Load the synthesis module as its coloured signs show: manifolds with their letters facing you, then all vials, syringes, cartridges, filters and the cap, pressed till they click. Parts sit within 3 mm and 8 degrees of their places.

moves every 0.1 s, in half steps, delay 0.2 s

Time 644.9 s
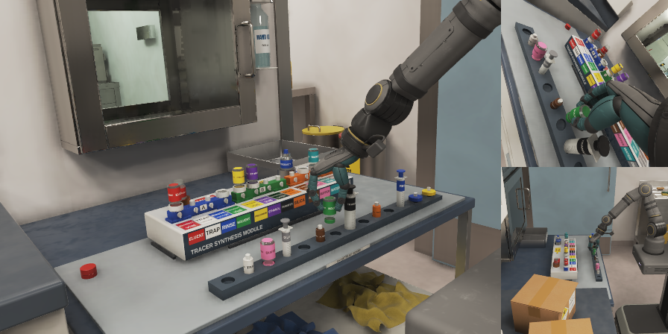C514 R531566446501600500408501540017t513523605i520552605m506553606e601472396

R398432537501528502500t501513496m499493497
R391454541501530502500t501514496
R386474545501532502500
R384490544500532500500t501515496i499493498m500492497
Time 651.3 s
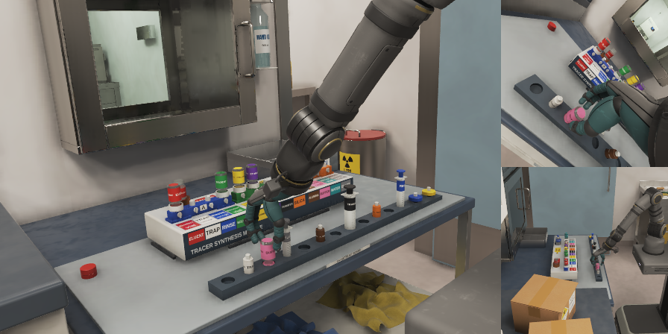C514 R502573419500600500438500579034t513516604i520563605m505562605e564469369

Rt500504500i500497500m500495500
Rt500503500i500497500m500495500
Rt500503500i500497500m500495500
Rt500501500i500497500m500497500
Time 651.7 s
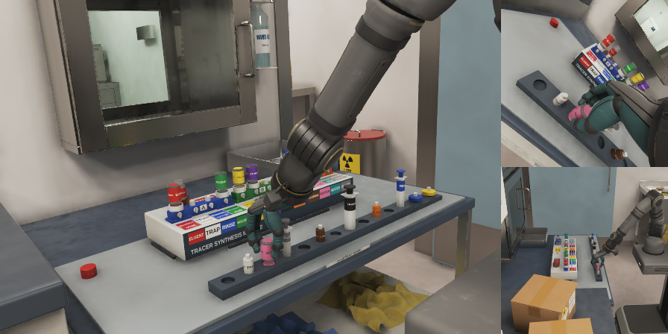C514 R502576419500600500438500579023t513521604i520558605m505556605e559471365

R501498502t500499500i500497501m500501500
R501496502i500497500
R501482502i500496500
R501464504i500495500
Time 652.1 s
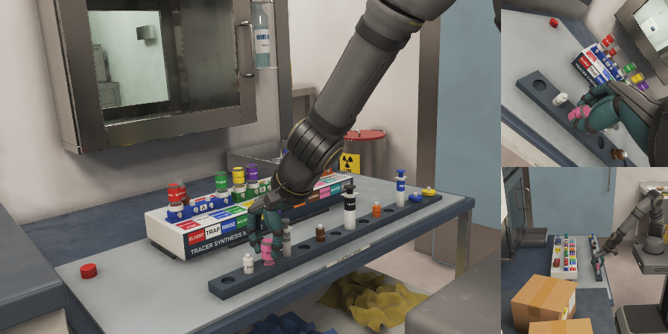C514 R502576419500600500438500579022t513521604i520555605m505555606e559471365

R503430513
R508402525i500495500
R518392550i500495500
R526402575i500495500m500499500
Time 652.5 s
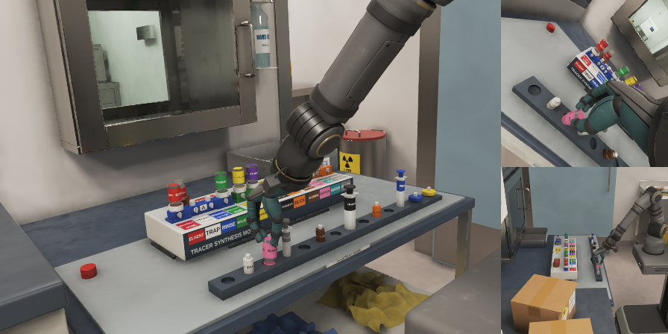C514 R502569420500600500438500579020t513521604i520550605m505556606e565468370

R533432603i500494500
R537460620t500505499i500498499m500497499
R540482630t501511498i499496498m500494498
R541494635502500499500t500505500i500498499m500495500
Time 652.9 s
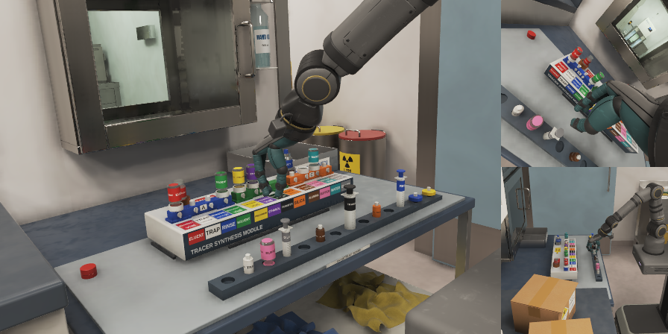C514 R506553433500600500438500579016t513521604i520544606m505555606e577465373

R543498633t500503501m500496501
R543500633t499501501i501503501m500497501
R543500633t500503501m500495500
R542500632t500505500m500494500
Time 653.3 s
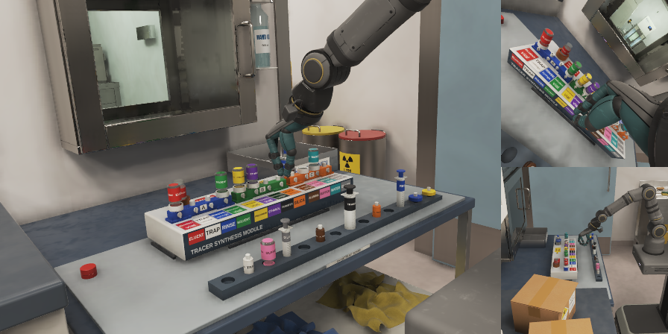C514 R512552456501600500438501579004t513528604i519539604m505549606e575467382

R542500632t500506500m500494500
R540500630t500506500
R542500629t500504499i501501500m500499499
R538500622t501508497i500498499m500496498
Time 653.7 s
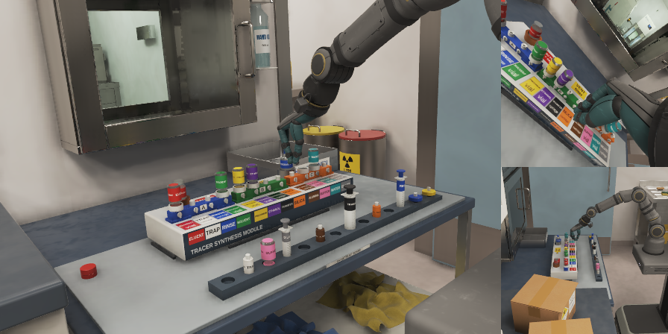C514 R519552478501600500438501579000t513532605i519540605m505543606e575474396

R532500598t500505498i500499500m500498499
R522500570
R512506537
R506512516
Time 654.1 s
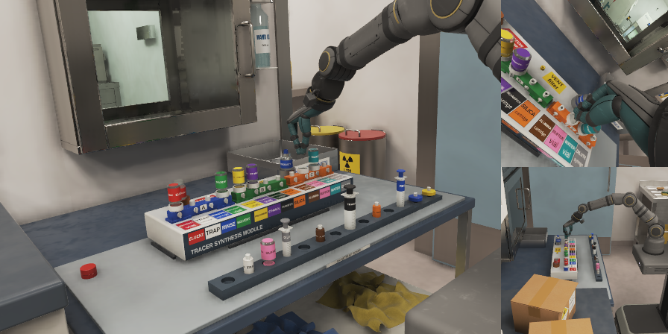C514 R525552498501600499438501579000t512534604i520540605m506541605e576484410

R501512504
R500508500
hold
hold
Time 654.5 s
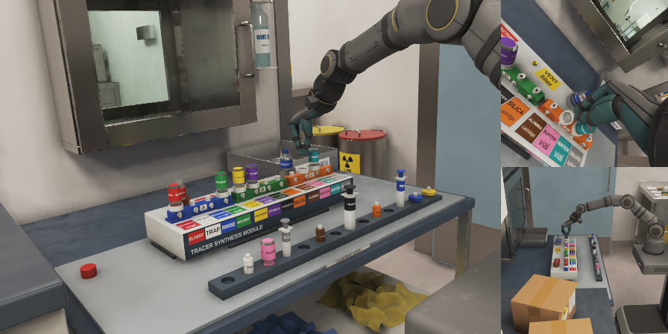C514 R526554501500600500438500579000t512534604i520540605m505541605e576488413

R500500500
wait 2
R496500485t501503499i500501500m500501500
R490498466t500495500i501510502m500509501
R478498433t500486500i501517501m501518500
